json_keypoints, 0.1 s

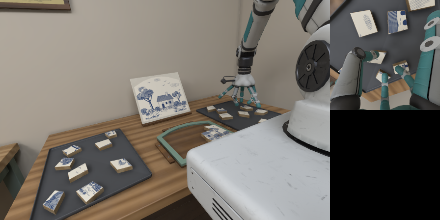R 527 -372 70, 0 0 -100, 6 -100 0, 55, tips 0 -36 147, 113 -37 129, 21 29 146, -21 29 146, -112 -37 130. Base. Camera -8 317 341, 86 -38 -34, -43 -90 -9
{"arm": {"points": [527.5, -372.1, 189.9, 525.0, -334.1, 70.0, 529.6, -409.4, 69.8], "thumb": [0.0, -35.9, 146.7], "index": [112.9, -36.5, 128.9], "middle": [20.8, 28.8, 146.4], "ring": [-21.2, 28.8, 146.3], "little": [-112.2, -36.5, 129.6]}, "base": [0.0, 0.0, 0.000]}

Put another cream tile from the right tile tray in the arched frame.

{"arm": {"points": [538.1, -414.6, 181.7, 541.0, -376.3, 61.9, 534.5, -451.9, 61.6], "thumb": [0.0, -35.5, 146.7], "index": [113.0, -36.6, 128.8], "middle": [21.5, 29.5, 146.3], "ring": [-21.3, 28.8, 146.3], "little": [-112.4, -37.0, 129.1]}, "base": [-0.1, -0.2, 0.000]}
